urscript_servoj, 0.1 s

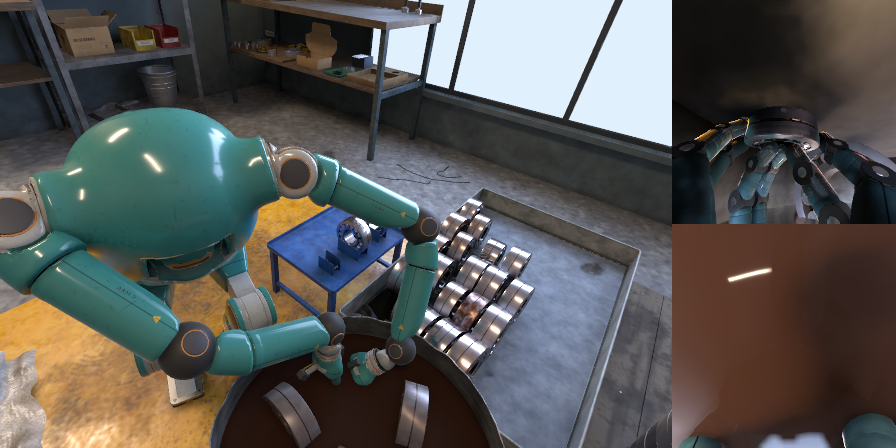R joints 105 -10 -93 52 60 -70 -94, 360 229 224, 1 1 -100, -99 -16 -1, 4, tips 0 -10 144, 12 12 147, -12 11 147. L joints 72 74 -81 88 -47 43 -34, 360 236 209, -31 -63 -71, 90 -44 -1, 72, tips 0 43 145, 12 -45 146, -12 -46 147. Torso joints 73. Base. Camera 773 -31 1114, -68 42 -60, 50 87 5
servoj([1.8245, -0.1753, -1.6235, 0.9157, 1.0463, -1.2284, -1.6415]) # right
rq_move(246) # right
set_thumb([0.000, -0.010, 0.144]) # right
set_index([0.012, 0.012, 0.147]) # right
set_middle([-0.012, 0.011, 0.147]) # right
servoj([1.2641, 1.2846, -1.4213, 1.5383, -0.8228, 0.7536, -0.5963]) # left
rq_move(110) # left
set_thumb([0.000, 0.043, 0.145]) # left
set_index([0.012, -0.045, 0.146]) # left
set_middle([-0.012, -0.046, 0.147]) # left
set_torso([0.073])
set_base([0.000, 0.000, 0.0000])

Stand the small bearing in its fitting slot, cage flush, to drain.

servoj([1.7723, -0.1831, -1.5638, 0.8839, 0.9829, -1.2502, -1.1674]) # right
rq_move(155) # right
set_thumb([0.000, -0.036, 0.151]) # right
set_index([0.012, 0.030, 0.151]) # right
set_middle([-0.012, 0.033, 0.151]) # right
servoj([1.2609, 1.2863, -1.4137, 1.5335, -0.8112, 0.7635, -0.6080]) # left
rq_move(139) # left
set_thumb([0.000, -0.003, 0.129]) # left
set_index([0.012, -0.005, 0.138]) # left
set_middle([-0.012, -0.007, 0.138]) # left
set_torso([0.072])
set_base([0.000, 0.000, 0.0002])
